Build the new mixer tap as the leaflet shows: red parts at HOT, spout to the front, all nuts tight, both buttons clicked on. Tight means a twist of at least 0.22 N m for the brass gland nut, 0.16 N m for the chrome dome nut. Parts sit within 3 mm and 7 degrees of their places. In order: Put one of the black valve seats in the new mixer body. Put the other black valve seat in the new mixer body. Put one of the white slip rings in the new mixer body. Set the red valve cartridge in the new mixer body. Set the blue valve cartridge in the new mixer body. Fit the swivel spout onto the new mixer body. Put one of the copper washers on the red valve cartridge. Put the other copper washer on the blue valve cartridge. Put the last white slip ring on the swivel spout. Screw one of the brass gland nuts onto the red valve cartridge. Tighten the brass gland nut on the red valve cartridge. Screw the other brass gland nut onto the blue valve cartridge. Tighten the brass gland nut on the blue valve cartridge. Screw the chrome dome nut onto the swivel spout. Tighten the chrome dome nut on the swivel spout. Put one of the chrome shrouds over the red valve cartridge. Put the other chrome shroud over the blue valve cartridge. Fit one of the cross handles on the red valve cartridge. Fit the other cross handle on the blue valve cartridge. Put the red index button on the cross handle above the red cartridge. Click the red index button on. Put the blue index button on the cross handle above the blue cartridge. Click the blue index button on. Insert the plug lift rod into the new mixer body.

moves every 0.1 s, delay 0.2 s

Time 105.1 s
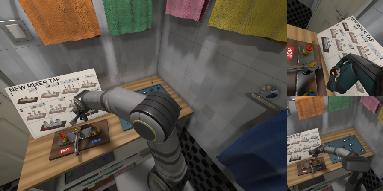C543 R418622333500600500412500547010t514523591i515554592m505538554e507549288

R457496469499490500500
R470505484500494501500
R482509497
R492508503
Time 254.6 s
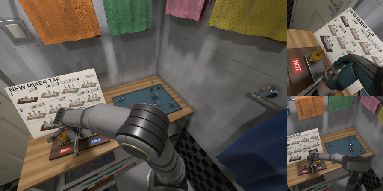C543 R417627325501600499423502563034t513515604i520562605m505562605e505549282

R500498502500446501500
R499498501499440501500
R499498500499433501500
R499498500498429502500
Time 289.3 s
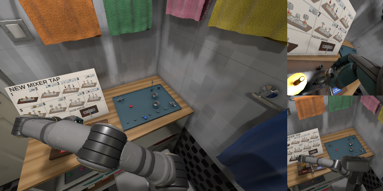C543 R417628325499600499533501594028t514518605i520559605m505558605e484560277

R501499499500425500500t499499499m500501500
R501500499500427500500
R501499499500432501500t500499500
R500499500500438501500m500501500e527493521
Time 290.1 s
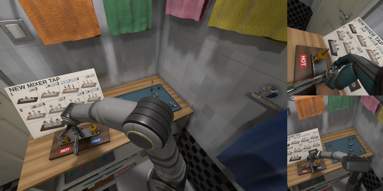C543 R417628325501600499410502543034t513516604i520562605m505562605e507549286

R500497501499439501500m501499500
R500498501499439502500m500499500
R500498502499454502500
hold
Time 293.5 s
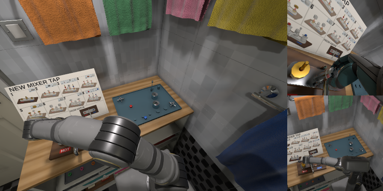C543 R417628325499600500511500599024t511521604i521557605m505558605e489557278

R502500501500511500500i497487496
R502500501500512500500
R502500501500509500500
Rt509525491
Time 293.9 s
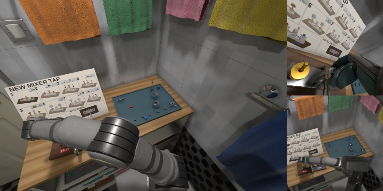C543 R417628325499600500518500598024t510521604i521557605m505558605e487558278

hold
hold
R502499501t508519494i498491497m500492497
R502498501t503506499i499497499m500497499
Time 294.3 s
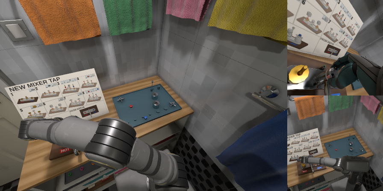C543 R417628325499600501524500597024t509521604i521557605m505558605e486558278

R502496501t500499500i500501500m500501500
R502493501t500499500i500501500
R503480501t500499500i500501500m500502500
R508468504499499500500t500499500i500502500m500503500
R528469515499498500500t501495500i500505500m500506500
R551480527500496500500t502490500i499510500m500511500
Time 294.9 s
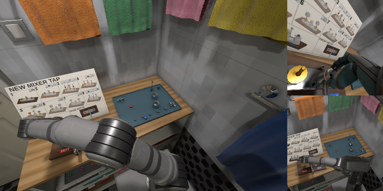C543 R417626325499600500524500597028t509518604i521559605m505559605e487558278

R569494537500495500500t503486500i499514500m500515500
R577502540500494500500t502488500i499512500
R580506541500495499500t502493500m500506500
R580507541500495499500
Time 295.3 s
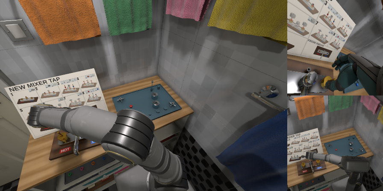C543 R432618334499600500520500598052t511507605i520571606m505572605e503550280

R580508541500495499500
R580508541500494500500
R579508541500494500500
R579507541500494500500
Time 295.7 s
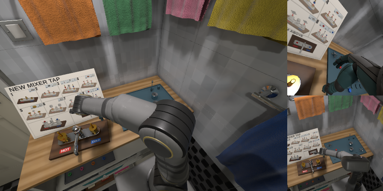C543 R457620347499600500514500599060t513503605i520576605m505576605e520546280

R579507541500495499500
R579507541500495499500
R579508541500495499500e517502500
R578508541500495500500
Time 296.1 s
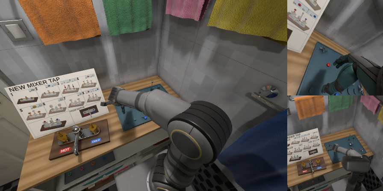C543 R482623360499600500508500600061t513503605i520576605m505576605e531546278

R574509539500495500500
R568510537500495500500
R555511531500496499500
R542509525501497498500
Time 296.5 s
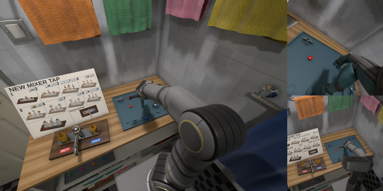C543 R507626373499600499502501600061t513503605i520576605m505576605e532546280

R532508521
R523508518
R516513514
R509513510501500500500
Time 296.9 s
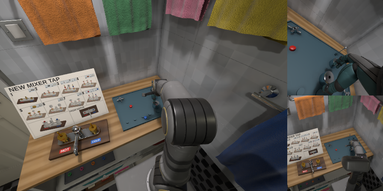C543 R520629381500600499498501600061t513503605i520576605m505576605e519547286

R504509505
hold
hold
hold
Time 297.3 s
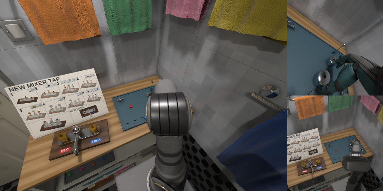C543 R523632384500600500498500600061t513503605i520576605m505576605e516548290

hold
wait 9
R499509500
R499518500
R499527500
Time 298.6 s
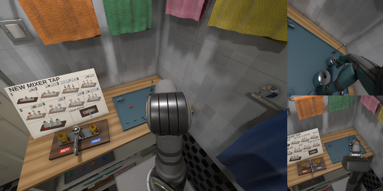C543 R523633384500600500498500600061t513503605i520576605m505576605e516548290

R500529500
R501525500
R501518500
R501510500
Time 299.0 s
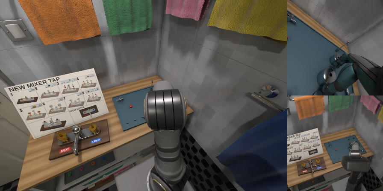C543 R523640384500600500498500600061t513503605i520576605m505576605e515549293

hold
hold
hold
Rt500503500i500498500m500497500
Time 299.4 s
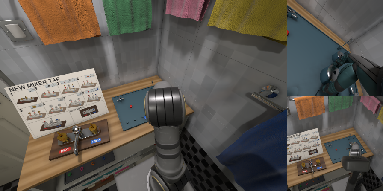C543 R523644384500600500498500600061t513503605i520576605m505576605e515550296

Rt500505500i500496500m500495500
Ri500496500m500495500
Rt500505500i500495500m500495500
Rt500504500i500495500m500495500
Rt500504500i500495500m500495500
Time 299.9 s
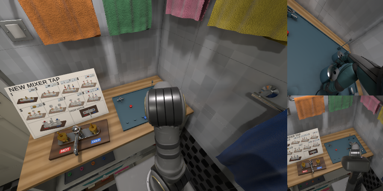C543 R523644384500600500498500600051t513507605i520571605m505570605e515550296

Rt500504500i500495500m500495500
Rt500499500i500495500m500498500
Rt500503500i500499500
Rt500510499i500497499m500496499
Rt501518498i500495499m500494498
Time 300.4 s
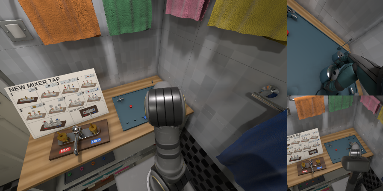C543 R523644384500600500498500600045t513508605i520566606m505566605e515550296

Rt501518497i499493499m500493498
Rt501518497i499491499m500491498
hold
hold
R496485499500497500500
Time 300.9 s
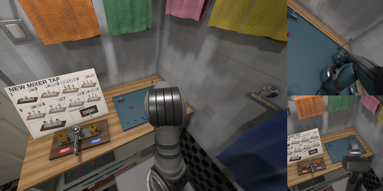C543 R523644384500600500498500600042t513512604i520567605m505566605e515550296

R489472496500494500500
R472464486500489500500
R454468475499485501500
R440475467499482501500
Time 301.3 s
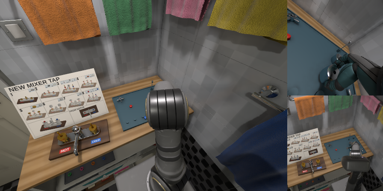C543 R520637382500600500493500600042t513512604i520566605m505566605e517548291

R435479464499481501500
R432479463500480500500
R430478462500480500500
R428478461500479500500
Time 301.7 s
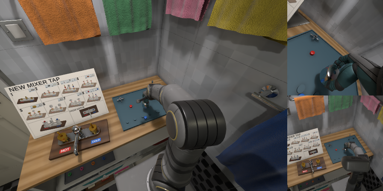C543 R503631373499600499476500597042t513512604i520566605m505566605e527546282

R427478461500479500500
R427479460500479500500
R427479460500479500500
R427479460500479500500
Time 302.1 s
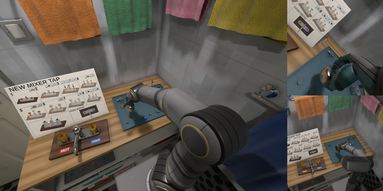C543 R477623359500600500452500588042t513512604i520566605m505566605e534546277

R427479460499479500500
R427479460499479500500
R427479460499479501500
R427479460500479501500
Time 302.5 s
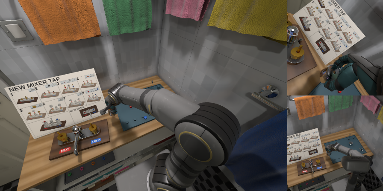C543 R457617347501600500435500576042t513512604i520566605m505566605e531546278

R426478461500479501500
R427479461500479501500
R427479461500479501500
R429481462500480501500
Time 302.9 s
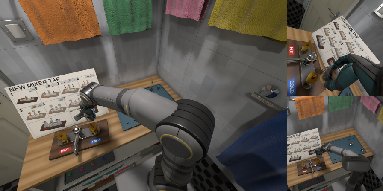C543 R431609332501600500418500557042t513512604i520566605m505566605e519546280

R432483464500481500500
R440490472499484500500
R450498481499488501500
R465506491499492501500
